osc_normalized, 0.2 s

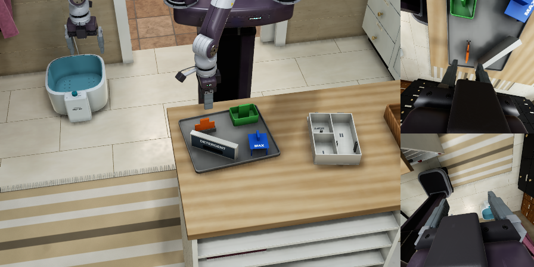R 204 -514 230, 0 0 -100, 0 -100 0, 94. L 421 -107 155, -1 1 -100, 99 15 -1, 45. Base. Camera 1766 -180 1361, -70 2 -71, 6 100 -2

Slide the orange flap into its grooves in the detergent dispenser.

[0.000, 0.000, 0.000, 0.000, 0.000, 0.000, -1.00, 0.019, -0.020, -0.026, 0.000, -0.003, 0.099, 0.05, 0.000, 0.000, 0.000]
